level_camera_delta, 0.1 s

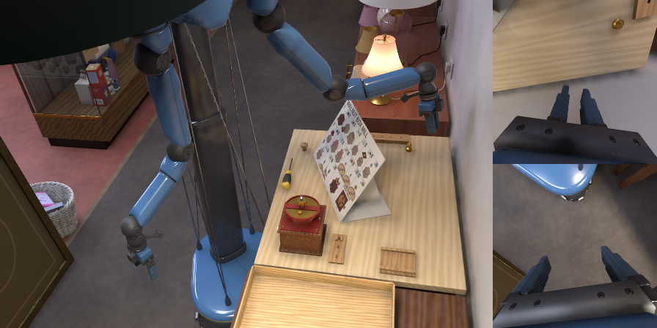R -525 1409 1221, 0 100 0, 71 0 -71, 94. L 589 1101 1542, 20 97 -15, 60 0 80, 24. Base. Camera 2111, -6 61 79, 99 10 0

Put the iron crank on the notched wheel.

L500508553501493500500 B500500500
